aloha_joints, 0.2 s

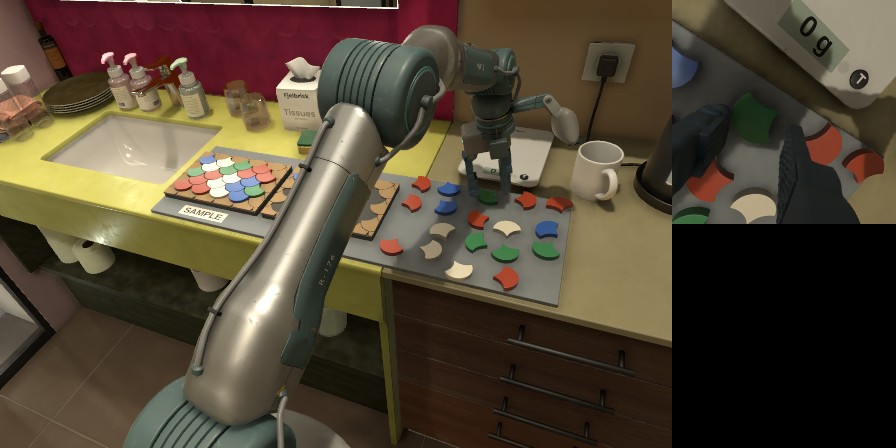R joints 10 53 64 -11 59 158, 736 -167 868, 5 -18 -98, 29 -94 18, 43. Torso joints 109. Base. Camera -76 -242 1500, 65 37 -67, 40 -91 -12
[0.176, 0.923, 1.115, -0.194, 1.022, 2.758, 0.48, 0.109, 0.000, 0.000, 0.000]

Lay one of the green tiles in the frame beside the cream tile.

[0.177, 0.924, 1.113, -0.192, 1.025, 2.756, 0.48, 0.109, 0.000, 0.000, 0.000]
